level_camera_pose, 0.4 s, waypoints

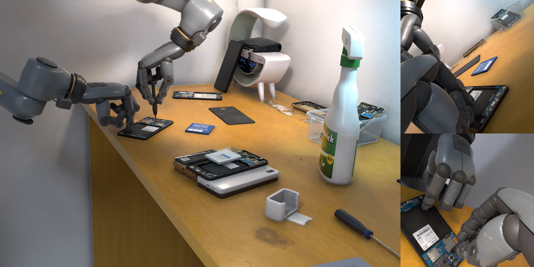R -93 313 1156, 0 100 1, -100 0 3, 0, tips 17 38 123, 24 54 124, 6 55 124, -14 43 56. L -142 361 1089, 43 88 22, -77 48 -41, 0, tips 23 -44 81, 23 -40 120, 6 -44 75, -13 -40 67. Base. Camera 377, 1 32 95, 100 -4 0
R477578539500600501400500503000t500500500i500500500m500500500r500500500 L464590522543588522423548459000t500500500i500500500m500500500r500500500 B500500500

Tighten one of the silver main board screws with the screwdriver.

R477579539500600501400500504000t502522490i499490496m500485491 L464592523542588522422548459000t500500499i500504498m500500501
